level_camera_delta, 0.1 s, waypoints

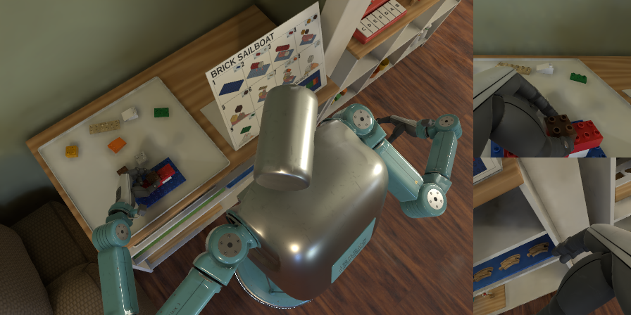R 555 1085 504, -75 55 -36, -15 40 91, 96, tips 15 -12 123, 21 106 124, 4 106 125. L -191 974 302, 60 64 48, 62 1 -78, 16, tips 16 -25 124, 15 -67 125, 6 -45 62. Base. Camera 1823, 5 93 36, 100 -6 0

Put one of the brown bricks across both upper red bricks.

R500499500500500500500t500500500 L500490500499500500506t500504500i500496500m500500500 B500500499
